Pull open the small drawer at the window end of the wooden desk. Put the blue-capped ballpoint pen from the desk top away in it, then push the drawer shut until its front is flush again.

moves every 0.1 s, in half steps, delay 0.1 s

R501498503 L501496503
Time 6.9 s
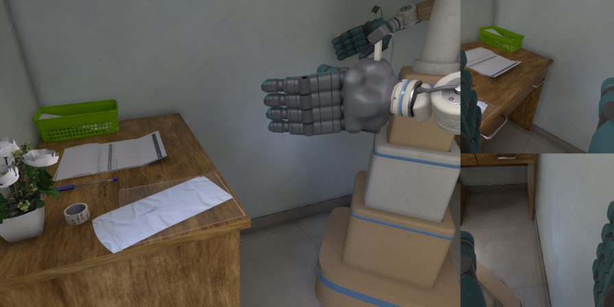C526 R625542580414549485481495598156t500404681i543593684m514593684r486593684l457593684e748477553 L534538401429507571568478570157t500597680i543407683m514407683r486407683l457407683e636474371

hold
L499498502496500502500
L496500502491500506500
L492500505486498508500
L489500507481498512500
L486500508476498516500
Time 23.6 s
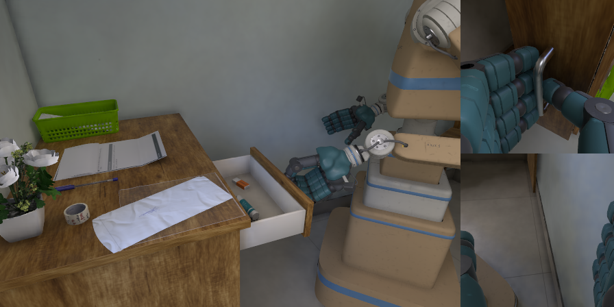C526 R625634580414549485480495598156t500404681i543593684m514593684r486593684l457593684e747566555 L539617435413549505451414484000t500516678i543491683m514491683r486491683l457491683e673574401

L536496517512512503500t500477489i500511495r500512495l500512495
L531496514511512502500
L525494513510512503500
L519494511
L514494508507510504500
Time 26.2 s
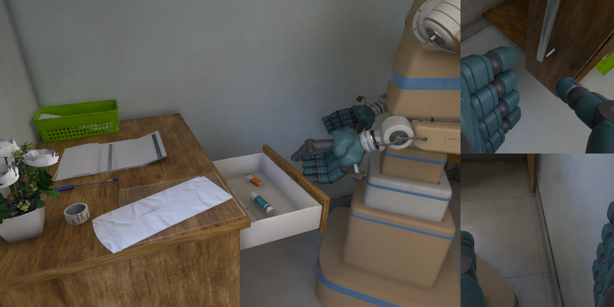C526 R625634580414549485481495598156t500404681i543593684m514593684r486593684l457593684e747566555 L554609454420550533441428464046t500537680i543465684m514465684r486465684l457465684e683570406

L464458614545512476500t500508500
L458448612540512477500
L448440604529510480500
L431432582517506484500
L412426549501500494500
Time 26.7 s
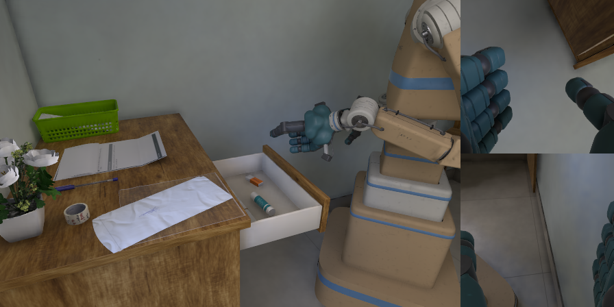C526 R625634580414549485481495598156t500404681i543593684m514593684r486593684l457593684e747566555 L542596487435547560424462447073t500550680i543452683m514452683r486452683l457452683e658588415

L399432511486494501500
L395440476474490508500
L396446451469486512500
L400452437467484513500
L404454430465484511500
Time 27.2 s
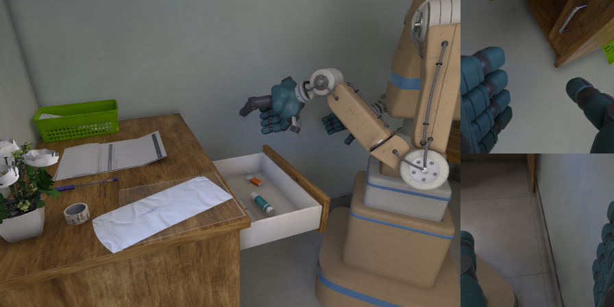C526 R625635580414549485480495598156t500404681i543593684m514593684r486593684l457593684e747565555 L516580488431554548428454448073t500551680i543452683m514452683r486452683l457452683e611590408

L406456424465482511500
L411458420466482510500
L413460419466484510500
L414460418469484509500
L415460416470484507500
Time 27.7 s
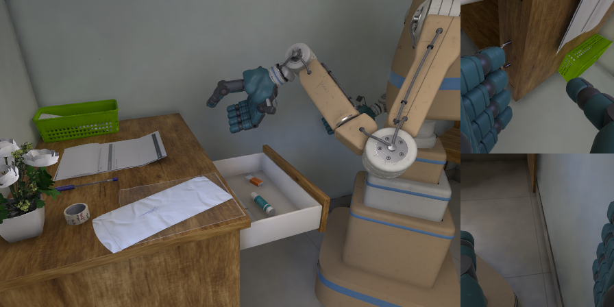C526 R625634580414549485480495598156t500404681i543593684m514593684r486593684l457593684e747565555 L490569467421558519440432457073t500551680i543452683m514452683r486452683l457452683e583573396

L417458412468484506500
L419458413469484505500
L422458413471484506500
L422458413472486504500
L425458412472486504500
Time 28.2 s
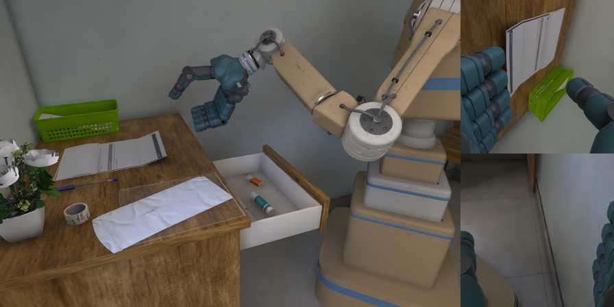C526 R625634580414549485480495598156t500404681i543593684m514593684r486593684l457593684e747565555 L466557443417555492450419469073t500551680i543452683m514452683r486452683l457452683e569558393

L427456411473486502500
L433460417476488502500
L442466430478492501500
L458474446483494501500
L473482463487494502500
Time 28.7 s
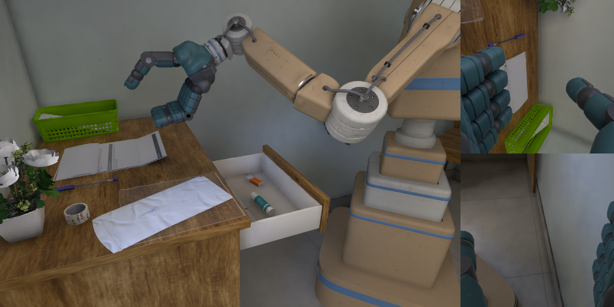C526 R625634580414550485480495598156t500404681i543593684m514593684r486593684l457593684e747565555 L447546420418550471453413483073t500551680i543452683m514452683r486452683l457452683e560548394

L486490480
hold
L502498501497500501500
L503498502
hold
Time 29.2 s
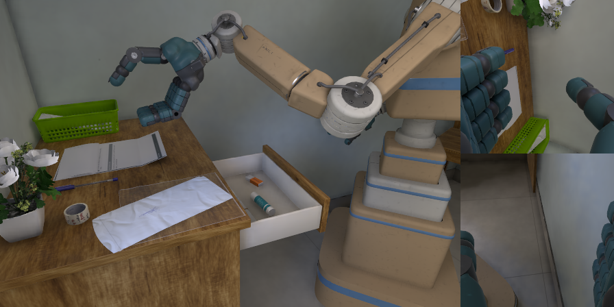C526 R625634580414550485480495598156t500404681i543593684m514593684r486593684l457593684e747565555 L442544414419547465454412487073t500551680i543452683m514452683r486452683l457452683e558547396

hold
hold
L503498502
hold
L503496502
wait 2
R502502501 L502500501
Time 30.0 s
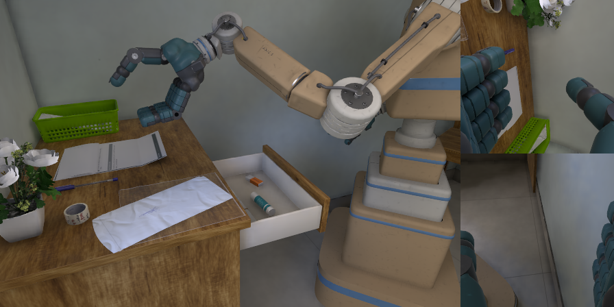C526 R625634580414550485480495598156t500404681i543593684m514593684r486593684l457593684e747565555 L442544415419547465454412487073t500551680i543452683m514452683r486452683l457452683e558547396

R502512501e497514501 L502512501e498516503
R503528499e498528503 L502526501e496530500
R503540499e498538503 L502540501e497542498
R502548501e495544501 L502548501e498546499
R502550501e492544502 L503548499e499546497
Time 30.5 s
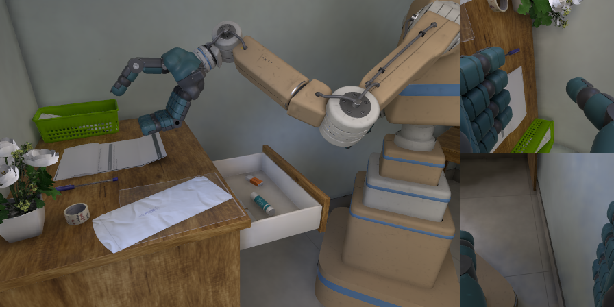C526 R625641580414550485480495598156t500404681i543593684m514593684r486593684l457593684e746570555 L442551415419547465454412487073t500551680i543452683m514452683r486452683l457452683e558553395

R503548499e493542503 L503544499e498544496
R503542499e497538505 L503538502e495540497
R502540501e497538505 L503538502e495540497
R502540501e496536507 L503538499e495538497
R502538501e496536507 L503536499e494536494
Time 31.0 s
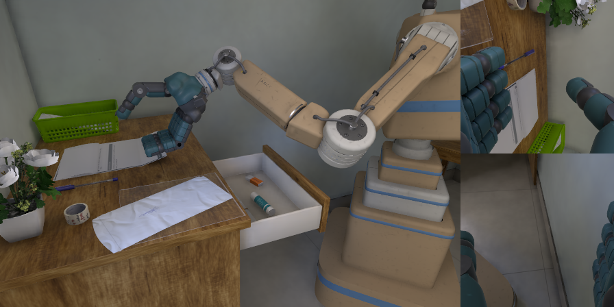C526 R625654580414550485480495598156t500404681i543593684m514593684r486593684l457593684e745581555 L442564415419547465454412487073t500551680i543452683m514452683r486452683l457452683e558564393

R502540501e496536507 L503536502e494536494
R502538501e496536507 L503532502e494534494
R501530503e499530509 L503524499e492526493
R499514502e501520510 L503508499e492516493
hold
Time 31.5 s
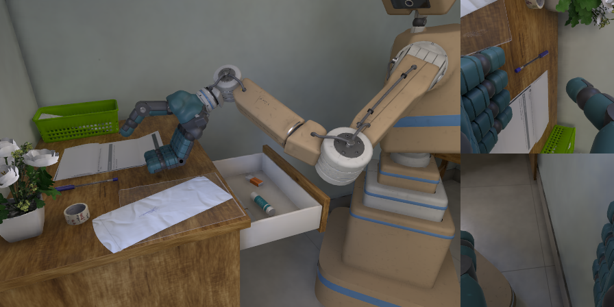C526 R625665580414550485480495598156t500404681i543593684m514593684r486593684l457593684e745590557 L442575415419547465454412487073t500551680i543452683m514452683r486452683l457452683e557573390

hold
hold
hold
hold
L491498495
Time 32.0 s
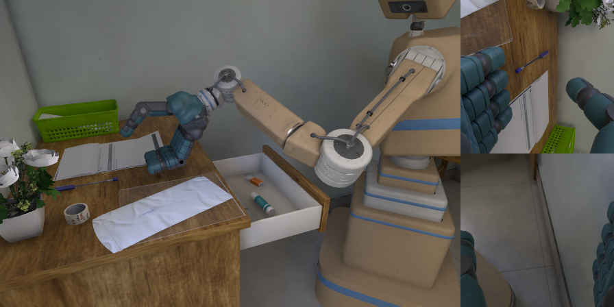C526 R625665580414550485480495598156t500404681i543593684m514593684r486593684l457593684e745591557 L442574415419547465454412487073t500551680i543452683m514452683r486452683l457452683e556573390

L477500488499500502500
L459502482496500502500
L445504476495500504500
L428504468495502504500
L420506463494502506500
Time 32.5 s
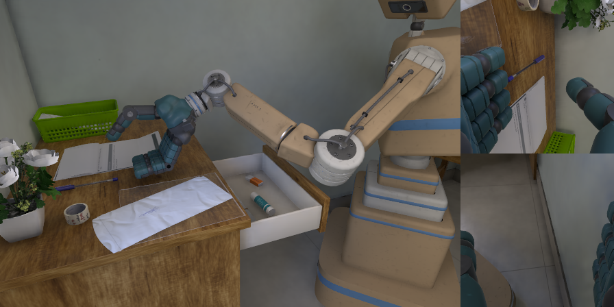C526 R625665580414550485480495598156t500404681i543593684m514593684r486593684l457593684e745591557 L433576411418545464455411489073t500551680i543452683m514452683r486452683l457452683e553575394

L426506464494500506500
L436504471495500504500
L454498479495502504500
L472498488
L490496494
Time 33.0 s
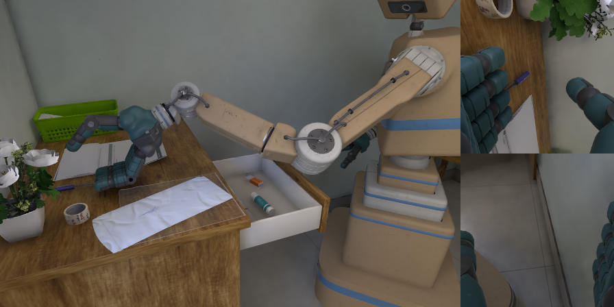C526 R625665580414550485480495598156t500404681i543593684m514593684r486593684l457593684e745591557 L414578402417541463458410493073t500551680i543452683m514452683r486452683l457452683e546574404

L498494499499500502500
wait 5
L503494499
hold
hold
hold
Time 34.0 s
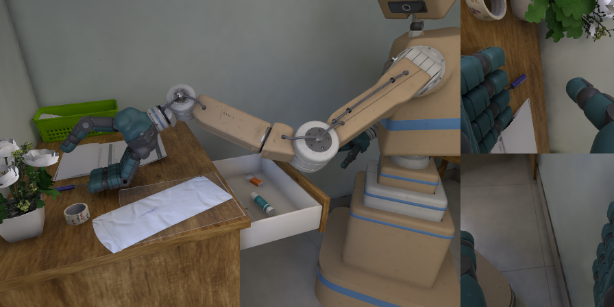C526 R625665580414550485480495598156t500404681i543593684m514593684r486593684l457593684e745591557 L412578401416540463459409494073t500551680i543452683m514452683r486452683l457452683e545573406

L492494498
L481494493499500502500
L467494489
L457496486498500503500
L454494484
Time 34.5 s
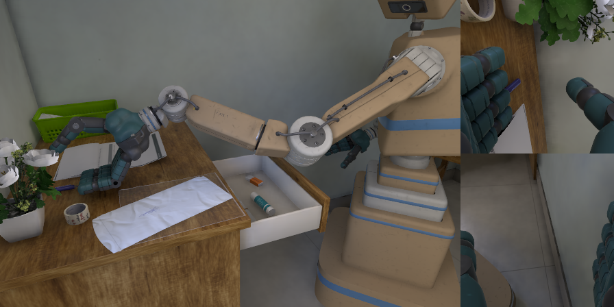C526 R625665580414550485480495598156t500404681i543593684m514593684r486593684l457593684e745591557 L406578399416540463460409494073t500551680i543452683m514452683r486452683l457452683e542571409

L455496485498500503500
L467504489
L481516493
L493518496
L500516500
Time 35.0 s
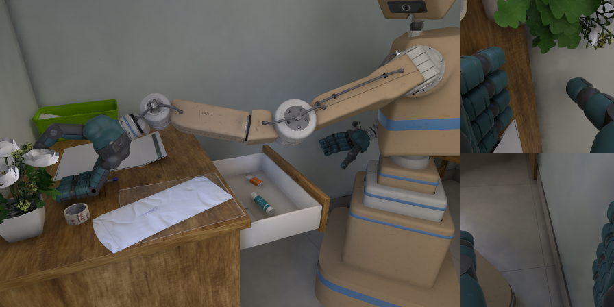C526 R625665580414550485480495598156t500404681i543593684m514593684r486593684l457593684e745591557 L396580395415538462461408495073t500551680i543452683m514452683r486452683l457452683e535564420

L503512502
hold
hold
Ll500498500
hold
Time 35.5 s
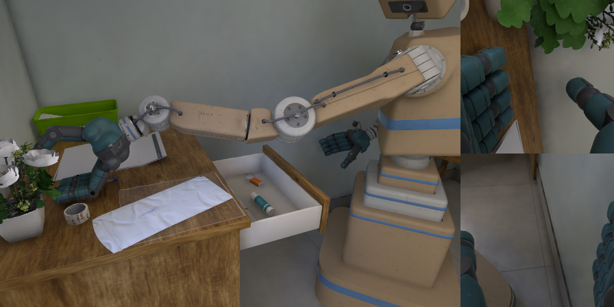C526 R625665580414550485480495598156t500404681i543593684m514593684r486593684l457593684e745591557 L396581395415538463461408495072t500551680i543453683m514453683r486453683l457453683e534563421

L513506506
L525504508r500498500l500497500
L543504514
L559502519l500496500
L572502525499500497500
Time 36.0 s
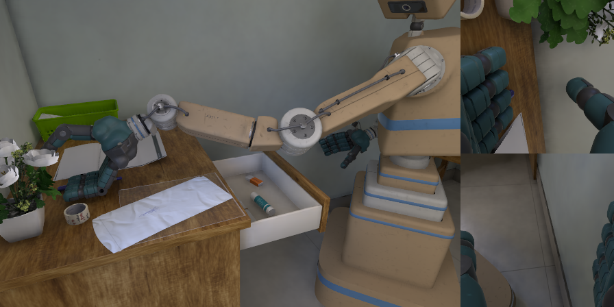C526 R625665580414550485480495598156t500404681i543593684m514593684r486593684l457593684e745591557 L400581397415538463461408495072t500551680i543453683m514453683r486453683l457453683e538568416

L580502530500500496500
L585502533500500496500r500499500l500496500
L587502534500500496500
L587502534501502494500l500495500
L585500533501502494500
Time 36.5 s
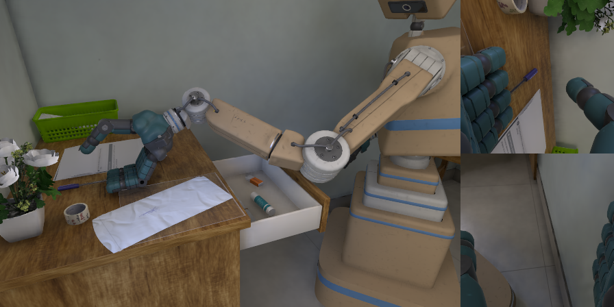C526 R625665580414550485480495598156t500404681i543593684m514593684r486593684l457593684e745591557 L420581405416540463459409494072t500551680i543453683m514453683r486453683l457453683e550578401

L585500533501500494500
L585500533501500494500
L585500533501500491500l500495500
L585500533501500491500
L585500533501500494500
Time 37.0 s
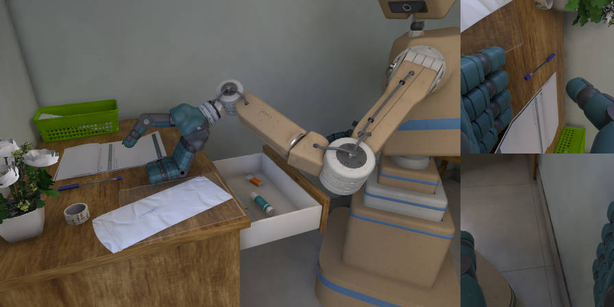C526 R625665580414550485480495598156t500404681i543593684m514593684r486593684l457593684e745591557 L445581415418545465454411493073t500551680i543452683m514452683r486452683l457452683e559578390

L585502533501500494500l500495500
L576500530501500494500l500494500
L563500524501500494500
L546500516
L533500511
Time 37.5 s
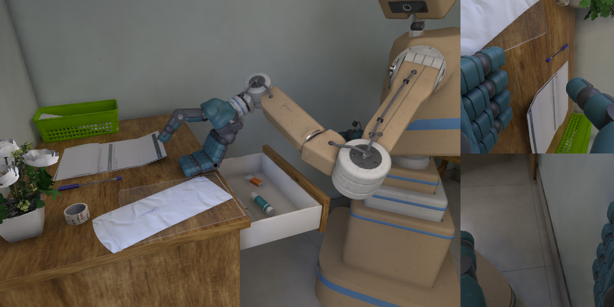C526 R625665580414550485480495598156t500404681i543593684m514593684r486593684l457593684e745591557 L463582422419548466452413491073t500551680i543452683m514452683r486452683l457452683e564577384

hold
L508500502499500497500
hold
hold
L503488499
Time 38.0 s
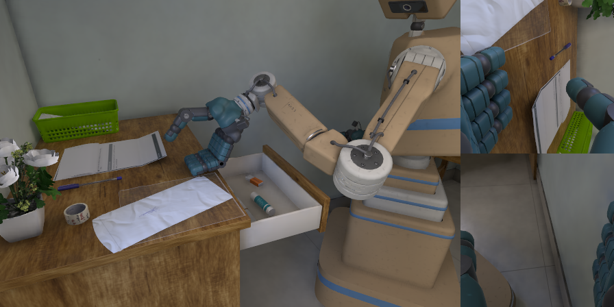C526 R625665580414550485480495598156t500404681i543593684m514593684r486593684l457593684e745591557 L466582424420549466451413491073t500551680i543452683m514452683r486452683l457452683e565577384

L497476498t500503500i500497500m500497500r500497500l500491500
L484462492t500508500i500492500m500492500r500492500l500488500
L469456486t500511500i500491500m500491500r500491500
L446468477501500503500i500493500m500493500r500493500l500493500
L428486468500498504500
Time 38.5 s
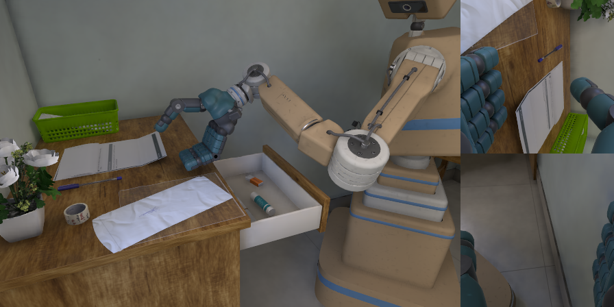C526 R625665580414550485480495598156t500404681i543593684m514593684r486593684l457593684e745591557 L462575422420549466450414491086t500556680i543445684m514445684r486445684l457444684e561571383

L417496464499498506500
L414498464499500509500
L415498463499500509500
L415498463500498507500
L414500464500498507500
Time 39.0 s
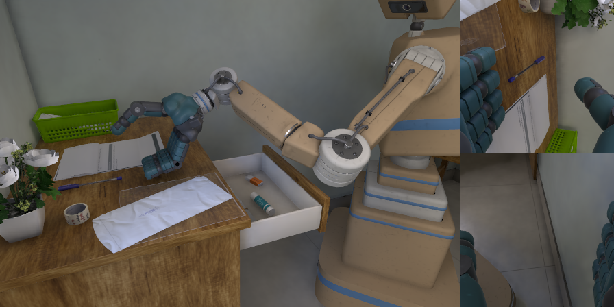C526 R625665580414550485480495598156t500404681i543593684m514593684r486593684l457593684e745591557 L437574411418546464455411491095t500562680i543441683m514441683r486441683l457441683e556573390

L418500466499500509500
L428500468
L441498474499500506500
L457496483
L471496490500500504500
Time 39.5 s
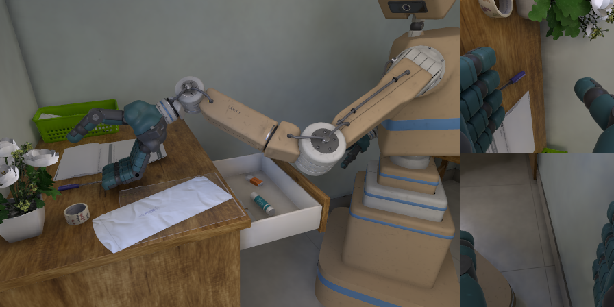C526 R625665580414550485480495598156t500404681i543593684m514593684r486593684l457593684e745591557 L418575403417542464459410490095t500562680i543441683m514441683r486441683l457441683e547573401

L489496495
hold
L504496500
hold
L500496500
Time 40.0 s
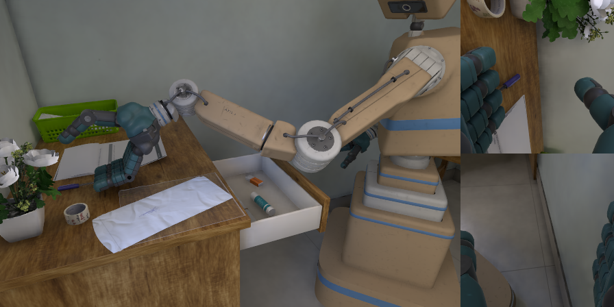C526 R625665580414550485480495598156t500404681i543593684m514593684r486593684l457593684e745591557 L414575402416541464460409490095t500562680i543441683m514441683r486441683l457441683e545572404

L492496498
L483494494499500502500
L468494487
L458496481498500503500
L451494480
